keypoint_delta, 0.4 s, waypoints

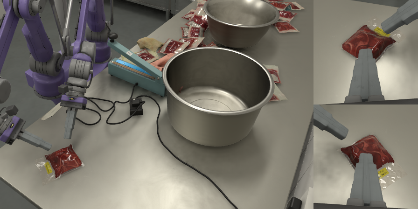R -365 728 563, 77 63 -6, -6 -1 -100, 0. L -307 728 611, -14 64 -75, -98 0 19, 0. Camera 803, 0 69 73, 100 -1 0

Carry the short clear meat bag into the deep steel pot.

R492504501502501536495501457 L499504503460501509538500493
